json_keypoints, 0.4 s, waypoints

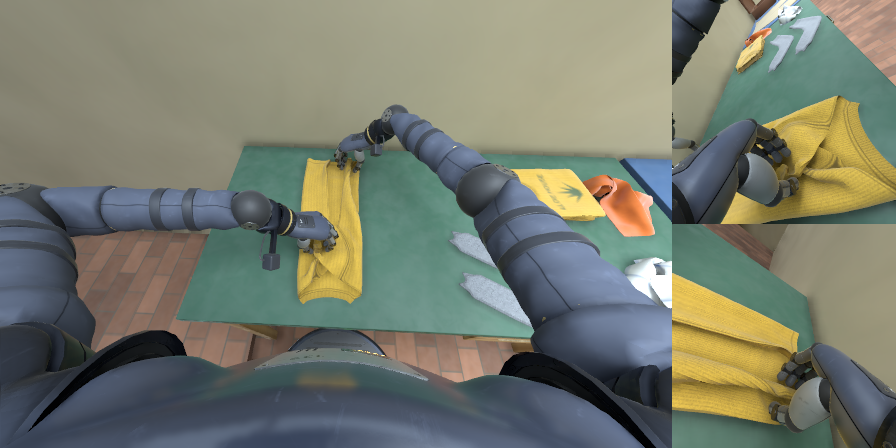R 683 -9 826, 1 4 -100, 30 95 5, 30, tips 15 24 124, 21 69 125, 4 69 125, -13 70 121, -28 71 109. L 370 62 841, 0 -4 -100, -31 95 -4, 29, tips 14 -25 125, 21 -69 126, 4 -69 125, -13 -70 122, -28 -72 110. Base. Head 3 58. Camera 119 4 1369, 53 3 -85, 5 -100 0
{"right": {"points": [681.9, -14.7, 946.3, 675.7, -33.3, 825.3, 690.5, 14.6, 827.6], "thumb": [15.2, 24.1, 124.1], "index": [21.1, 69.3, 125.4], "middle": [3.8, 69.4, 125.2], "ring": [-12.5, 69.8, 121.5], "little": [-27.5, 71.3, 109.3]}, "left": {"points": [369.1, 65.8, 960.8, 362.1, 84.9, 840.0, 377.2, 38.1, 841.7], "thumb": [14.4, -24.9, 124.7], "index": [21.2, -69.0, 125.5], "middle": [3.8, -69.0, 125.1], "ring": [-12.6, -70.1, 122.1], "little": [-27.9, -72.0, 109.5]}, "base": [0.0, 0.0, 0.000], "head": [0.052, 1.014]}

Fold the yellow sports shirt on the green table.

{"right": {"points": [682.2, -16.1, 962.7, 675.9, -34.8, 841.7, 690.8, 13.2, 844.0], "thumb": [15.4, 23.9, 124.2], "index": [21.1, 68.9, 125.4], "middle": [3.9, 69.0, 125.2], "ring": [-12.5, 69.9, 121.5], "little": [-27.5, 71.5, 109.3]}, "left": {"points": [369.2, 72.7, 973.4, 362.2, 92.1, 852.6, 377.4, 44.9, 854.3], "thumb": [14.6, -24.6, 124.8], "index": [21.2, -69.1, 125.5], "middle": [3.8, -69.8, 125.1], "ring": [-12.6, -70.2, 122.0], "little": [-27.9, -72.2, 109.5]}, "base": [0.1, 0.0, 0.000], "head": [0.049, 1.014]}
